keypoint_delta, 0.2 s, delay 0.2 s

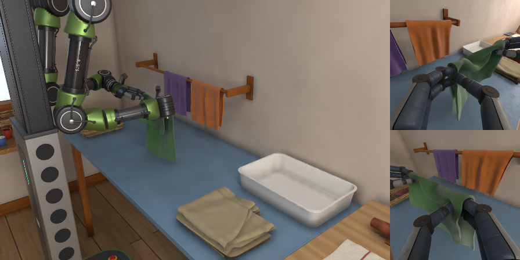R -153 486 1469, 19 34 92, 98 0 -20, 0, tips 0 -7 146, 12 3 148, -12 4 147. L -268 485 1625, 94 34 -9, -9 0 -100, 0, tips 0 4 141, 12 -6 144, -12 -5 144. Base. Camera 811, -1 38 93, 100 3 0

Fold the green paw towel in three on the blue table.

R505536500493501500493501501t500530481i500475485m500477486 L500512503498502496502494495t500482489i500515493m500516492 B500500500
